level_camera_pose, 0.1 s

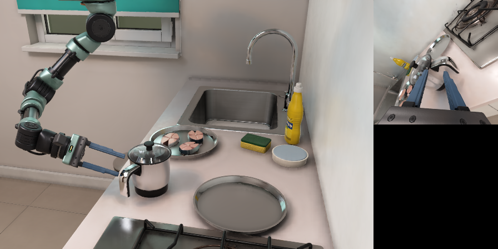R -191 494 836, 93 36 -1, -29 75 -60, 39. Camera 603, 0 41 91, 100 1 0
R452624459593536499471575440039

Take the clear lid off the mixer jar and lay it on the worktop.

R452615459590543502470566431039
